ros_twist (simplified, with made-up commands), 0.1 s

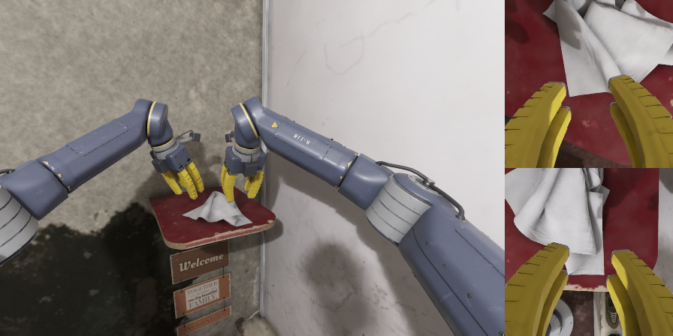R 776 -33 1298, 44 11 -89, 30 -96 3, 42. L 816 111 1297, 36 -28 -89, -63 -77 -1, 42. Camera 113 -9 1536, 97 -9 -24, -9 -100 0

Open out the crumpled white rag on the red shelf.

right_twist: {linear: {x: 0.003, y: -0.001, z: 0.004}, angular: {x: 0.03, y: 0.05, z: -0.03}}
right_gripper: {position: 0.041}
left_twist: {linear: {x: 0.006, y: -0.002, z: 0.004}, angular: {x: 0.00, y: 0.01, z: 0.06}}
left_gripper: {position: 0.041}
